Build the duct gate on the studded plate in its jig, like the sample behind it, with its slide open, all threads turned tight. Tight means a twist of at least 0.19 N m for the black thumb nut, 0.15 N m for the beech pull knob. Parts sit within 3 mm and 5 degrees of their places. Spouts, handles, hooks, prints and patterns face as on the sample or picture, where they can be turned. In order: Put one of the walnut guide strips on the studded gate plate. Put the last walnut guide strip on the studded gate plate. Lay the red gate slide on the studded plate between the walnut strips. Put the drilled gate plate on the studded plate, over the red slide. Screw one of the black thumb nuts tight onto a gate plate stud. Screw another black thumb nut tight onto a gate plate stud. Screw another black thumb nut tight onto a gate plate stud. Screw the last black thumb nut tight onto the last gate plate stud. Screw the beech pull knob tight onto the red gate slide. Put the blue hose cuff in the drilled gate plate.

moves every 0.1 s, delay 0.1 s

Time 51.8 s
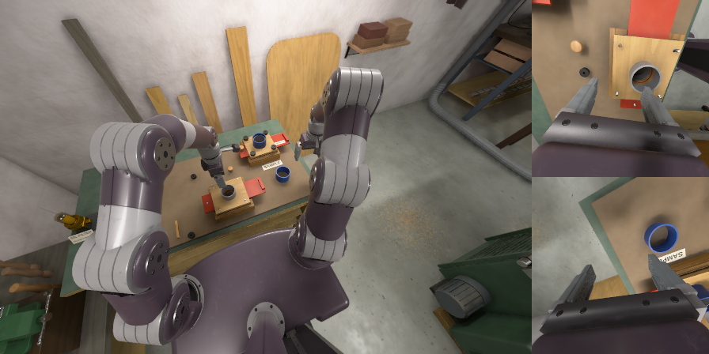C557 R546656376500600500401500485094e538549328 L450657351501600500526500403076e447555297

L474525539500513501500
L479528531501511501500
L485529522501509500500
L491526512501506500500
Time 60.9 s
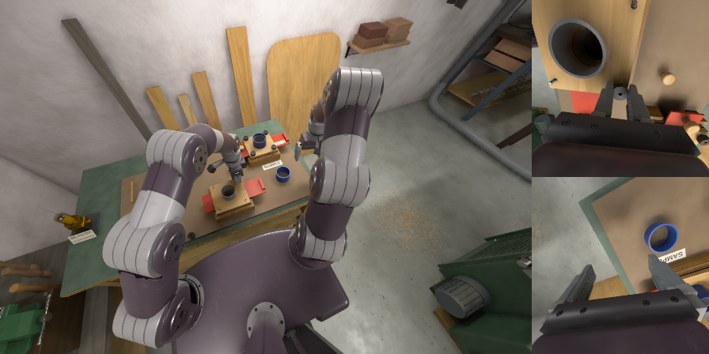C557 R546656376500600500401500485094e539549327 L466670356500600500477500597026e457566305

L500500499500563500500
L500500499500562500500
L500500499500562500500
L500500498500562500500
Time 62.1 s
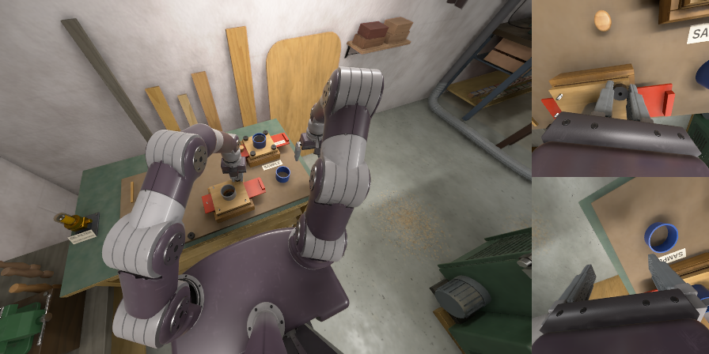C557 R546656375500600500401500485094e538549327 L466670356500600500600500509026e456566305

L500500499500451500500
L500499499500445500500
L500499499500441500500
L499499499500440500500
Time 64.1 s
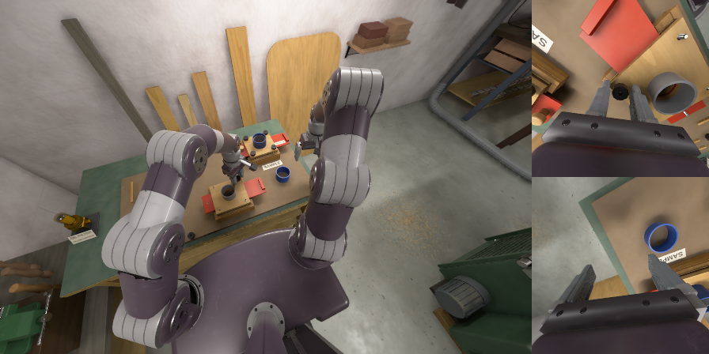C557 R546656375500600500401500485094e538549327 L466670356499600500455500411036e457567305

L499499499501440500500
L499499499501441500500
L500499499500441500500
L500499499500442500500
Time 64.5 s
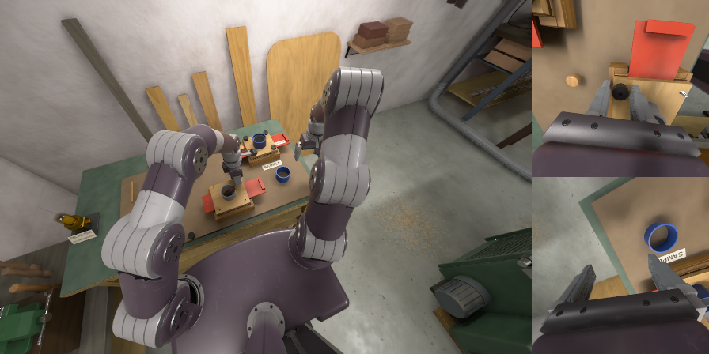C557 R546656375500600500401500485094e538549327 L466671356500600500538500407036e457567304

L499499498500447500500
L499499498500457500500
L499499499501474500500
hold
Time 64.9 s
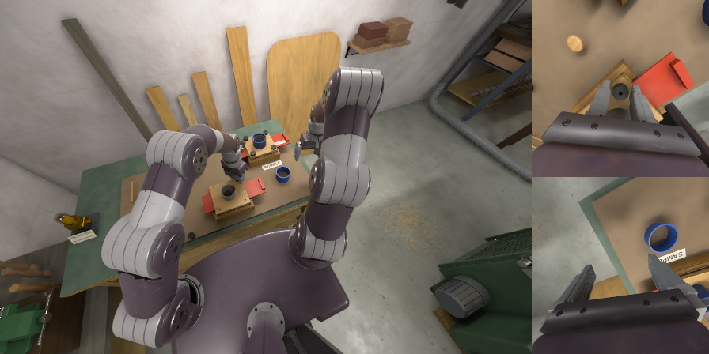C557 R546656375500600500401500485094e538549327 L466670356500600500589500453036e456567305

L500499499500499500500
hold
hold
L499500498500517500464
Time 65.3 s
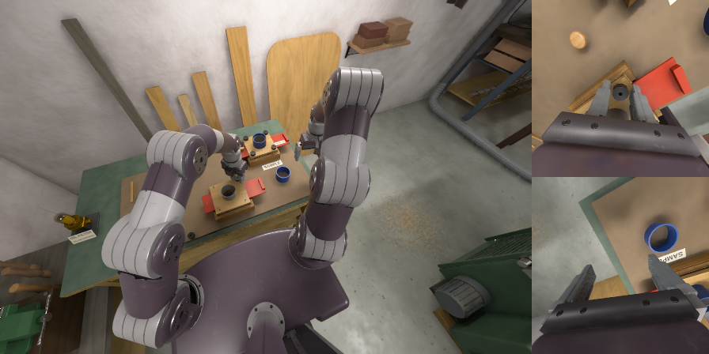C557 R546656375500600500401500485094e538549327 L466670356500600500590500456036e457567305

L499500498500535500500
L500499499500548500500
L500499499500555500500
L500499499500559500500
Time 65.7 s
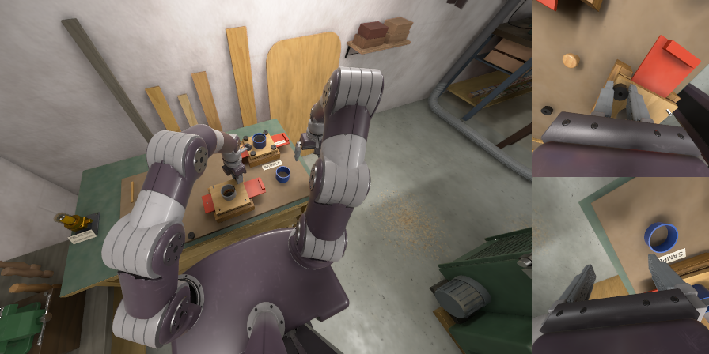C557 R546656375500600500401500485094e538549327 L466671356499600500557500418026e457567305

L499499499500560500500
L499499499500560499500
L499499499500560500500
L499499499500560500500
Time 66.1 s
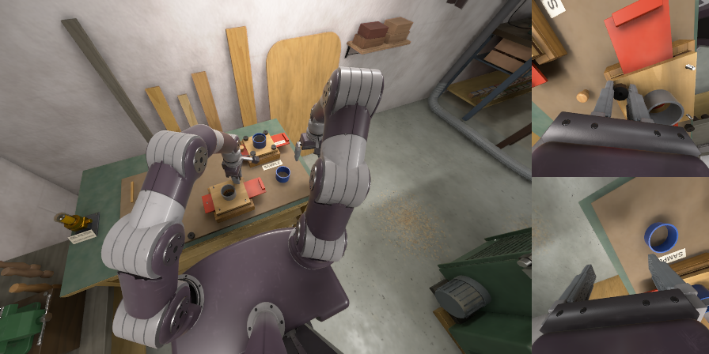C557 R546656375500600500401500485094e538549327 L466671356500600500474500403026e456567305

L499499499500559500500
L499499499500560500500
L499499499500560500500
L499499499500559500500
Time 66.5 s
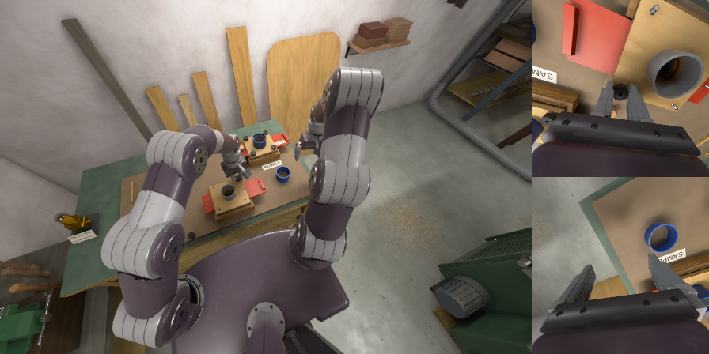C557 R546656375500600500401500485094e538549327 L466671356500600500410500457026e456567305

L499499499500560500500
L499499499500560500500
L499499499500560500500
L499499499500559500500
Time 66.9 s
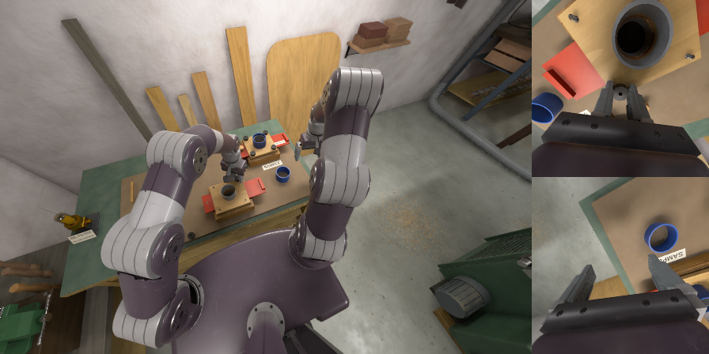C557 R546656375500600500401500485094e538549327 L466671356500600500408500540026e456567305

L499499499500560500500
Re500502501 L499499499500560500500e501498503
L499499499500559500500
L499499499500559500500
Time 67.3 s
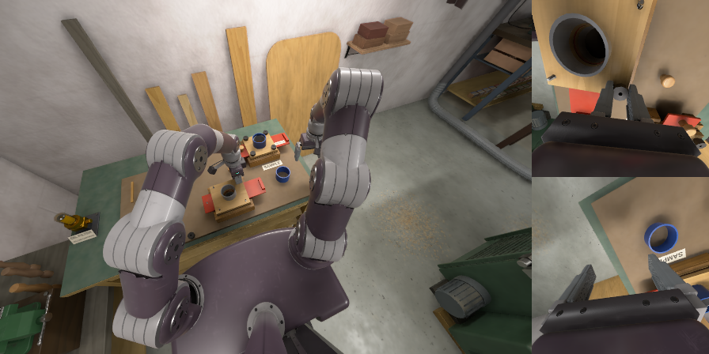C557 R546657375500600500401500485094e538550327 L466671356500600500470500595026e456567305

L499499499500560500500
L499499499500560500500
L499499499501560500500
L499499499501560500500
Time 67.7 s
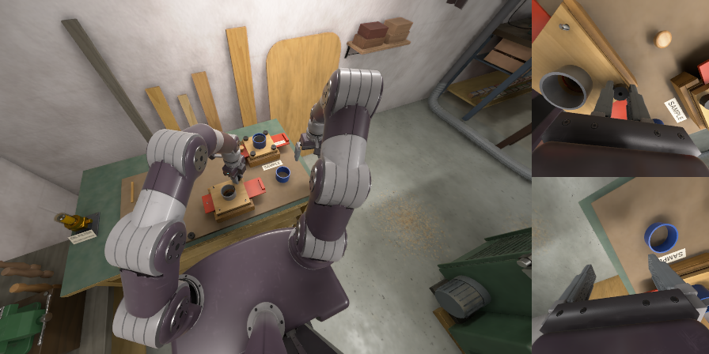C557 R546657375500600500401500485094e538550327 L466671356500600500553500585026e456567305

L499499499501559500500
L499499499501552500500
L499499499501543500500
L499499499501526500500
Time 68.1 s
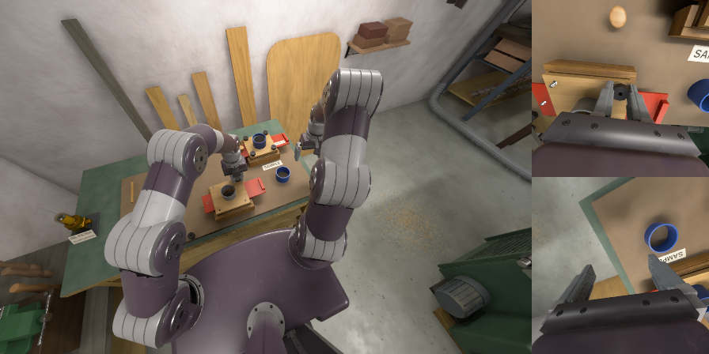C557 R546657375500600500401500485094e538550327 L466671356500600500598500522026e456567305

hold
hold
hold
L499499499500484500510
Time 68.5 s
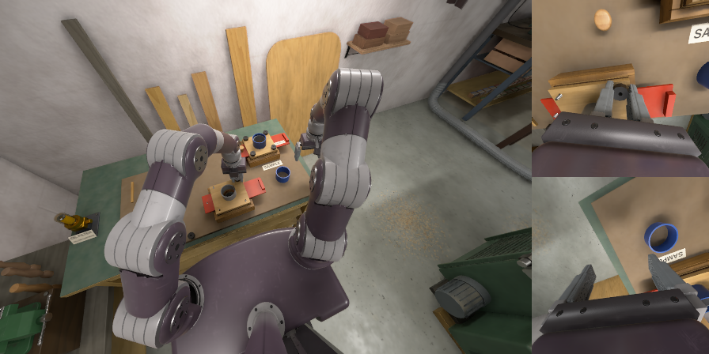C557 R546657375500600500401500485094e538550327 L466671356500600500600500507026e456567305

L499499499500466500509
L500499499501451500500
L500499499501444500500
L500499498500442500500
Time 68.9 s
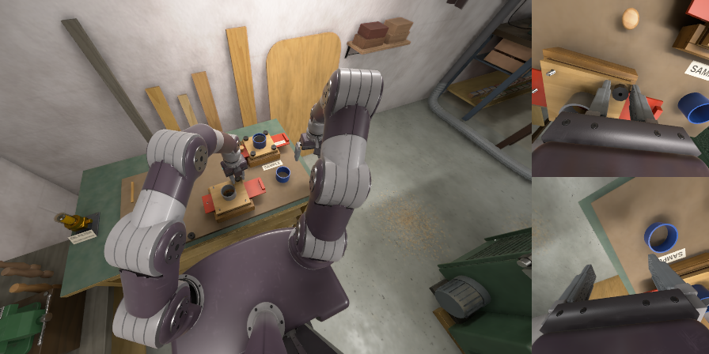C557 R546657375500600500401500485094e539550327 L466671356500600500583500556035e457567305

L500499498500441500500
L500499499500440500500
L499499499500440500500
L499499499500440500500
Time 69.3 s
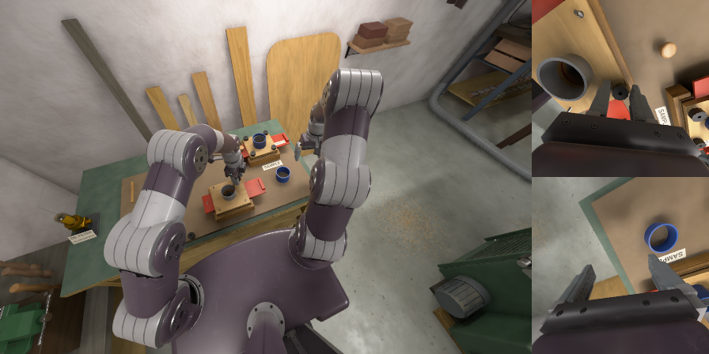C557 R546657375500600500401500485094e538550327 L466671356500600500512500599035e457567305

L499499498500440500500
L500499498500440500500
L500499499500440500500
L500499499500441500500
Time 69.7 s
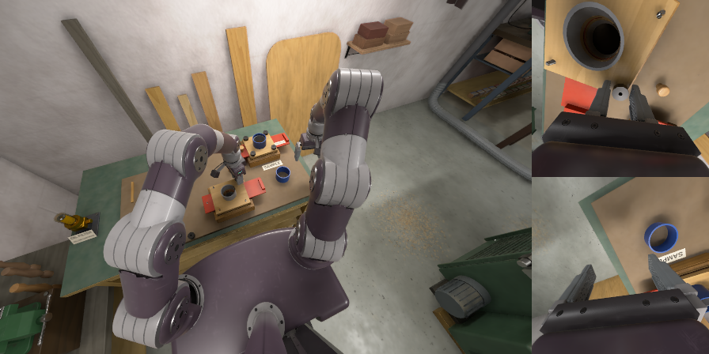C557 R546657375500600500401500485094e538550327 L466671356500600500432500574035e457567305

L499499499500441500500
L499499499500441500500
L499499499501440500500
L500500498501440500500
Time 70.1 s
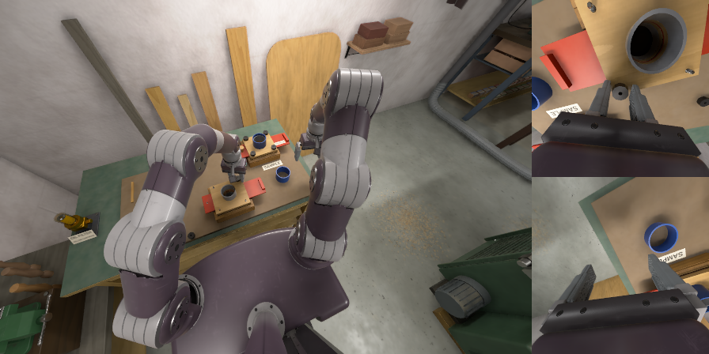C557 R546657375500600500401500485094e538550327 L466671356499600500400499498035e457567305

L500499498500440499500
L499499499500440499500
L499499499500440500500
L500499499500440500500
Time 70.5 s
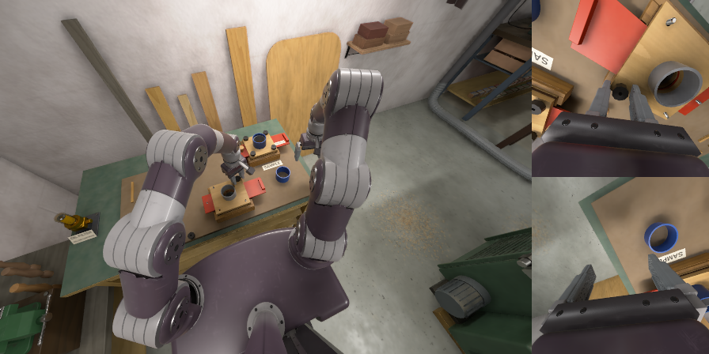C557 R546657375500600500401500485094e538550327 L466671356500600500437500423035e456567305

L500499499500440500500
L499499499500440500500
L499499499501441500500
L500499499501441500500
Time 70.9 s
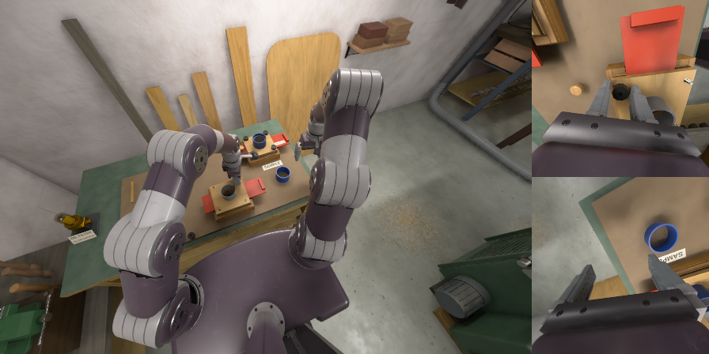C557 R546657375500600500401500485094e538550327 L466671356500600499518499402035e457567305

L500499498500442500500
L500499498500448500500
L499499499500457500500
L499499499500474500500
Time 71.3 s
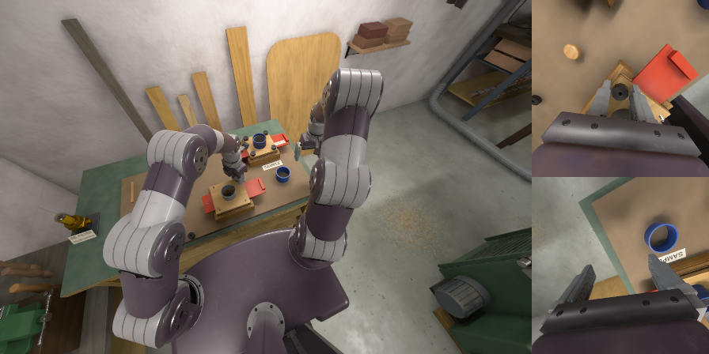C557 R546657375500600500401500485094e538550327 L466671356500600500582500443035e457567305

L499499499500490500500
hold
hold
L500499499501517500465
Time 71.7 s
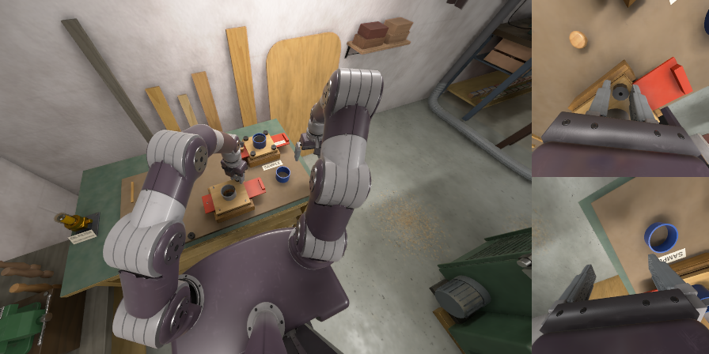C557 R546657375500600500401500485094e538550327 L466671356500600500590500456035e457567305

L500499499501535500500
L500499498500549500500
L499500499500556500500
L499499499500559500500
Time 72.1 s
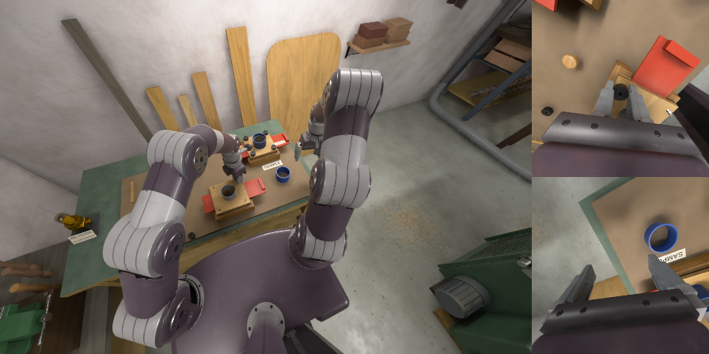C557 R546657375500600500401500485094e538550327 L466671356500600500556500417026e457567305

L499500499500559500500
L499500499500560500500
L499500499500560500500
L499500499500560500500
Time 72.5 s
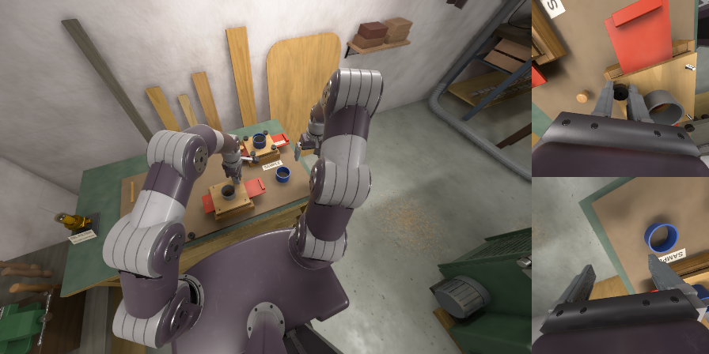C557 R546657375500600500401500485094e538550327 L466671356500600500474500403026e456567305

L499499499500560500500
L499499499500560500500
L499500499500560500500
L499500499500560500500
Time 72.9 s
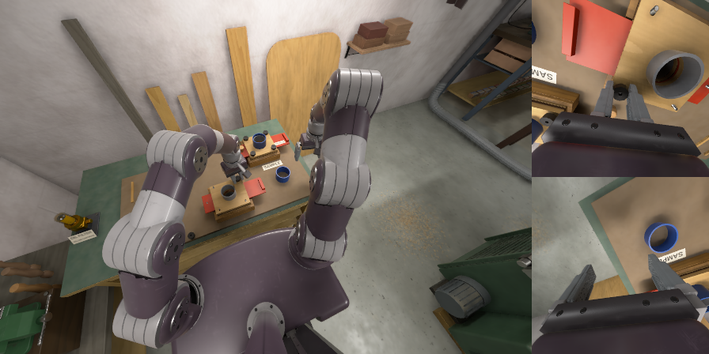C557 R546657375500600500401500485094e538550327 L466671356500600500410500456026e456567305

L499500499500560500500
L499500499500559500500
L500499499500560500500
L500499499500559500500
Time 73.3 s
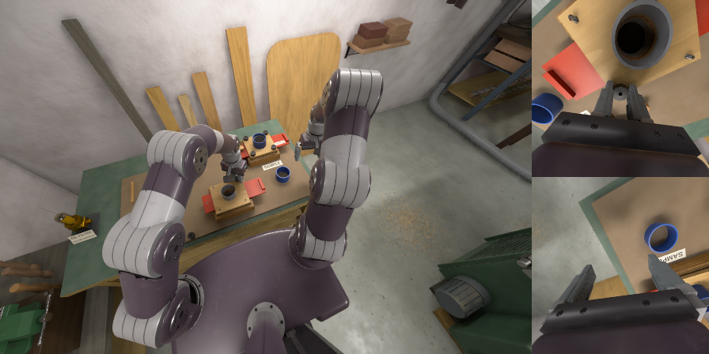C557 R546657376500600500401500485094e538550327 L466671356500600500408500540026e456567305

L500500499500559500500
L500500499500560500500
L500500499500560500500
L500500499500559500500
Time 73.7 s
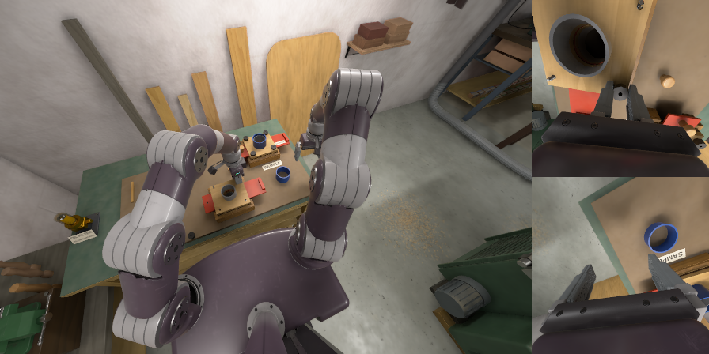C557 R546657375500600500401500485094e539550327 L466671356500600500471500596026e457567305

L500499499500560500500
L500499499500560500500
L500500499500560500500
L500500499500560500500
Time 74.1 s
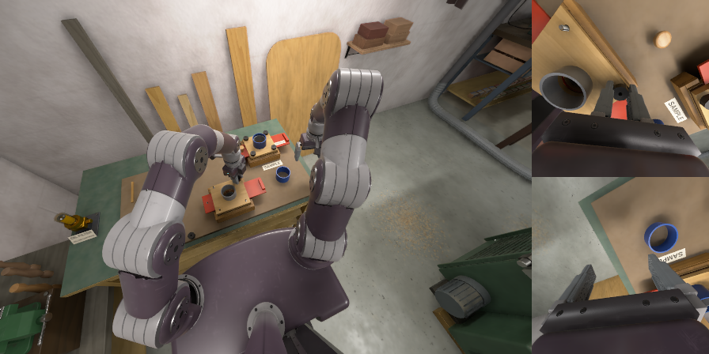C557 R546657375500600500401500485094e539550327 L466671356500600500553500585026e457567305

L500500499500558500500
L499500498500552500500
L499499498500543500500
L499499498500526500500
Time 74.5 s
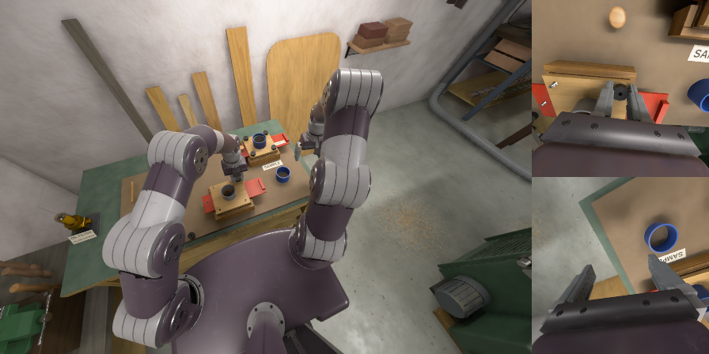C557 R546657375500600500401500485094e538550327 L466671356500600500598500522026e457567305

hold
hold
hold
hold
L500499499500483500510
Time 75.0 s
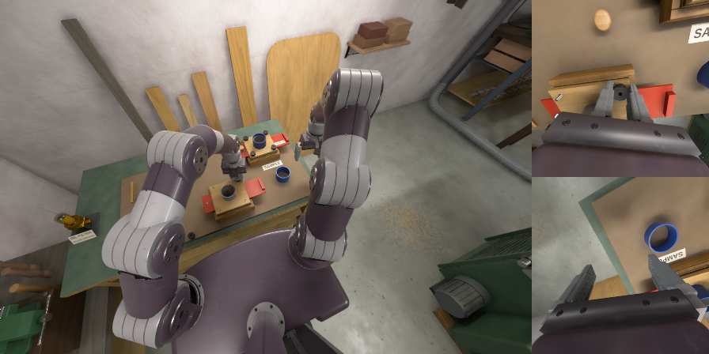C557 R546657375500600500401500485094e538550327 L466671356500600500600500507026e456567305

L500499499500465500509
L500499499500452500500
L499499499500445500500
L499500499500441500500
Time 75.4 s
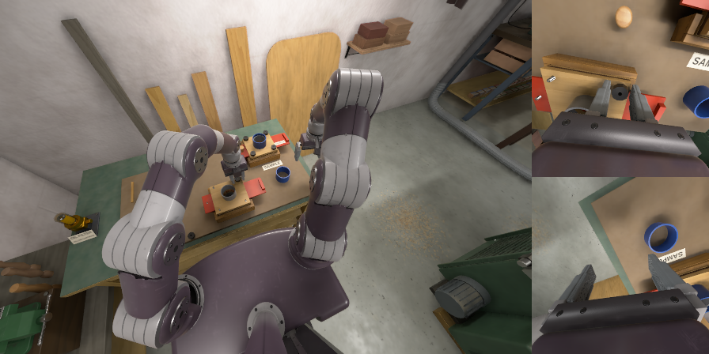C557 R546657375500600500401500485094e538550327 L466671356500600500588500547035e457567305

L499500499500440500500
L500499499500441500500
L500499498500440500500
L500499498500441500500
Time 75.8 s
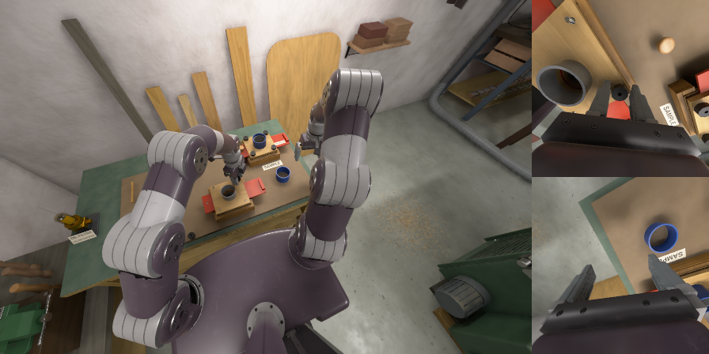C557 R546657375500600500401500485094e538550327 L466671356500600500523500597035e457567305

L499499499500441500500
L499499499500440500500
L499499499500440500500
L500499499500440500500
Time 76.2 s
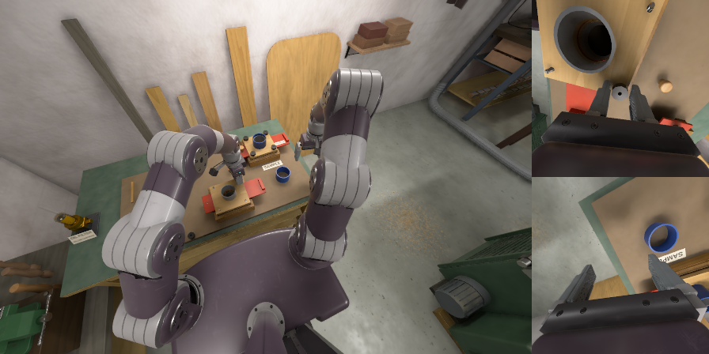C557 R546657375500600500401500485094e538550327 L466671356500600500441500581035e456567305

L500499499500440500500
L500499498500440500500
L499499498500441500500
L499499499500441500500
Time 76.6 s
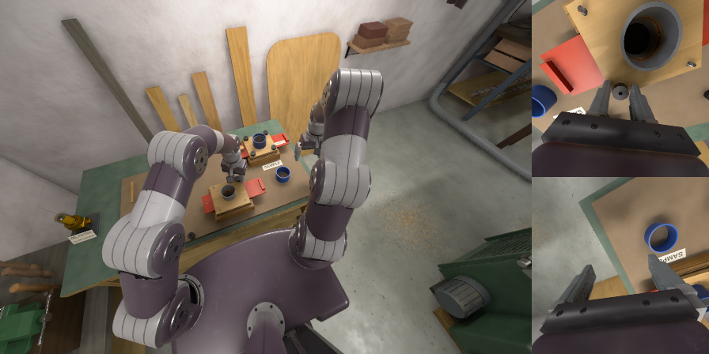C557 R546657375500600500401500485094e538550327 L466671356500600500400500508035e457567305

L499499499500440500500
L500499499501440500500
L500499499501441500500
L500499498500440500500
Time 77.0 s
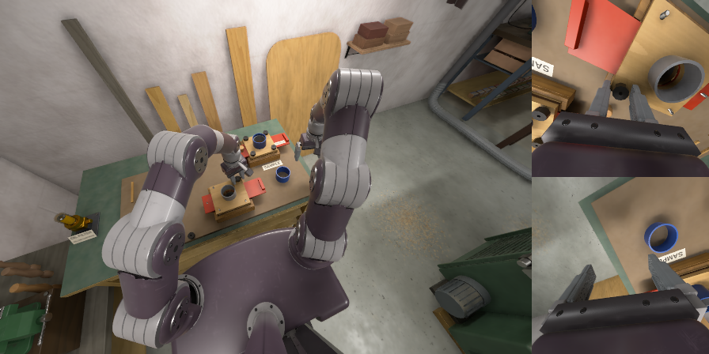C557 R546657375500600500401500485094e538550327 L466671356500600500429500430035e457567305

L499499498500440500500
L499499499500440500500
L499499499501441500500
L500499499501441500500
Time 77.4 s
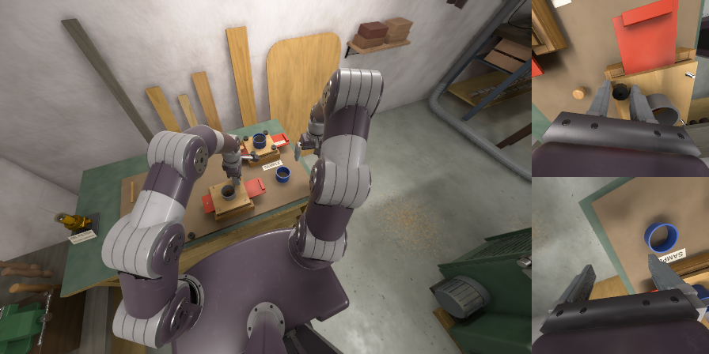C557 R546657375500600500401500485094e538550327 L466671356499600500507500400035e457567305

L500499499500442500500
L500499499500447500500
L499500499501457500500
L499500498501474500500
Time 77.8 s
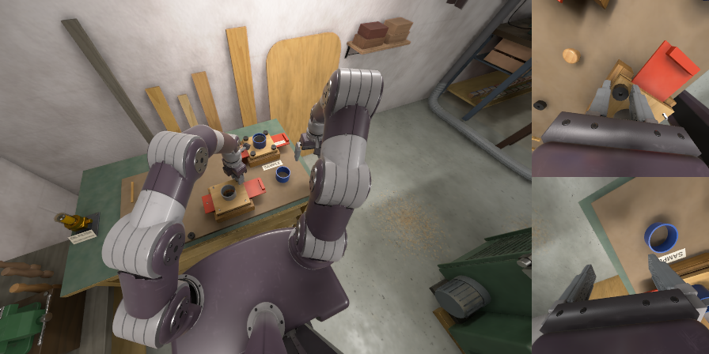C557 R546657375500600500401500485094e538550327 L466671356499600499578500437035e457567305

L499499498
hold
hold
L500499499500517500465
